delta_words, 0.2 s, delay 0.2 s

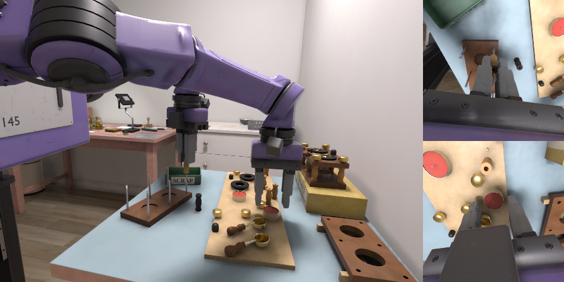R 132 214 453, 0 100 -1, 99 0 -13, 45. L -58 155 553, -1 100 0, 80 0 -61, 12. Base. Camera 263, 0 20 98, 100 -2 0

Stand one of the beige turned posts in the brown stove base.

R down 22 tipaway 0 L left 1 down 55 tipaway 0 close 5
